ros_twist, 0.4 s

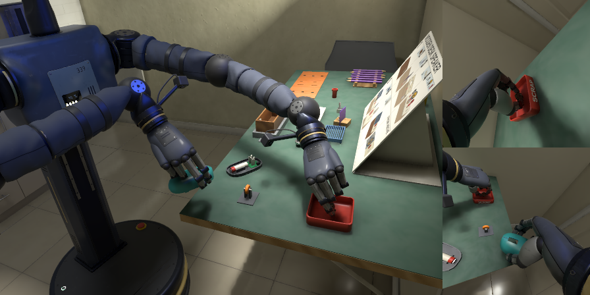R 532 -8 90, 13 28 -95, 91 -41 0, 49, tips 16 15 124, 25 77 125, 7 79 125, -10 43 56, -22 42 51. L 796 104 26, 47 -6 -88, -35 91 -24, 8, tips 15 -30 124, 15 -62 125, 7 -45 63, -10 -42 56, -22 -42 51. Camera 965 -441 491, -56 68 -49, 80 59 -9

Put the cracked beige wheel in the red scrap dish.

right_twist: {linear: {x: 0.000, y: 0.000, z: 0.000}, angular: {x: 0.00, y: 0.00, z: 0.00}}
right_gripper: {position: 0.034}
right_thumb: {thumb_x: 0.000, thumb_y: 0.000, thumb_z: 0.000}
right_index: {index_x: 0.000, index_y: 0.000, index_z: 0.000}
right_middle: {middle_x: 0.000, middle_y: 0.000, middle_z: 0.000}
right_ring: {ring_x: 0.000, ring_y: 0.000, ring_z: 0.000}
right_little: {little_x: 0.000, little_y: 0.000, little_z: 0.000}
left_twist: {linear: {x: -0.001, y: -0.001, z: -0.003}, angular: {x: 0.00, y: 0.00, z: 0.00}}
left_gripper: {position: 0.013}
left_thumb: {thumb_x: -0.003, thumb_y: 0.035, thumb_z: 0.008}
left_index: {index_x: -0.005, index_y: -0.033, index_z: 0.008}
left_middle: {middle_x: 0.000, middle_y: 0.000, middle_z: 0.000}
left_ring: {ring_x: 0.000, ring_y: 0.000, ring_z: 0.000}
left_little: {little_x: 0.000, little_y: 0.000, little_z: 0.000}
